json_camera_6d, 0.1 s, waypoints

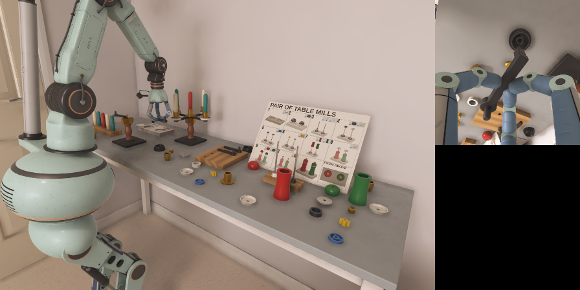R -275 -116 1247, -1 94 33, 62 -25 74, 8, tips 0 -17 132, 7 7 130, -6 7 131. Base. Camera 475, 3 -94 -33
{"arm": {"position": [-0.275, -0.116, 1.247], "rotation": [-0.787, -0.213, 0.580, 0.617, -0.255, 0.744], "gripper": 0.008, "thumb": [0.000, -0.017, 0.132], "index": [0.007, 0.007, 0.130], "middle": [-0.006, 0.007, 0.131]}, "base": [0.000, 0.000, 0.000]}

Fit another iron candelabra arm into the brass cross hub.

{"arm": {"position": [-0.358, -0.144, 1.292], "rotation": [-0.790, -0.219, 0.573, 0.613, -0.252, 0.749], "gripper": 0.000, "thumb": [0.000, -0.005, 0.125], "index": [-0.001, 0.000, 0.122], "middle": [0.003, -0.002, 0.122]}, "base": [0.000, -0.001, 0.000]}
